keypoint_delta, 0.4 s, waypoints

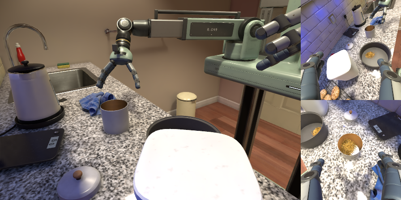R -127 232 669, -8 79 -61, -99 0 13, 126, tips 0 -75 145, 12 74 146, -12 74 146. L 184 57 297, -81 55 18, 46 42 78, 126, tips 0 75 145, 12 -74 147, -12 -74 147. Camera 376, -1 41 91, 100 2 0

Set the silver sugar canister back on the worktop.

R501472510501508510501508510t500500500i500500500m500500500 L500500500
